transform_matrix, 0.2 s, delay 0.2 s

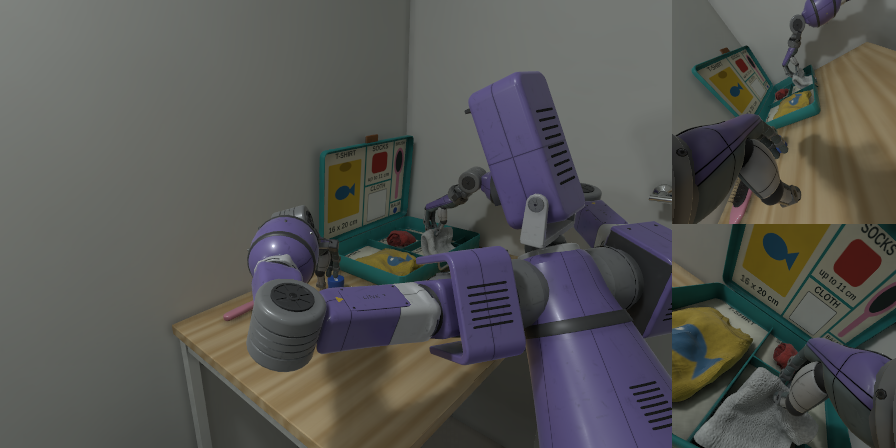R 726 -82 91, 4 3 -100, 86 50 5, 6, tips 17 38 123, 22 59 125, 4 59 125, -12 54 122. L 402 349 133, 11 -8 -99, -82 56 -14, 51, tips 15 -14 125, 21 -80 125, 4 -80 125, -13 -80 121. Base. Camera -473 538 581, 92 -22 -33, -24 -97 -2
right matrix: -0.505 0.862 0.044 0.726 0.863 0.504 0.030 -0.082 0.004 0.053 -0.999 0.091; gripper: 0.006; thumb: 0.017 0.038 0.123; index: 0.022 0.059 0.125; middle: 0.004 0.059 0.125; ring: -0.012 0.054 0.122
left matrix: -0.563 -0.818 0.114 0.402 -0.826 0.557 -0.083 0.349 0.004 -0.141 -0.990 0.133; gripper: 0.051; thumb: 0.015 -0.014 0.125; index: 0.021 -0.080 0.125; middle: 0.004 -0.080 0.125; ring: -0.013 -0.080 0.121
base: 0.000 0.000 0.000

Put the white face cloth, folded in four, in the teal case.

right matrix: -0.504 0.863 0.037 0.737 0.864 0.504 0.020 -0.076 -0.002 0.042 -0.999 0.080; gripper: 0.000; thumb: 0.018 0.055 0.117; index: 0.021 0.046 0.121; middle: 0.004 0.053 0.122
left matrix: -0.563 -0.818 0.114 0.403 -0.826 0.557 -0.083 0.349 0.004 -0.141 -0.990 0.133
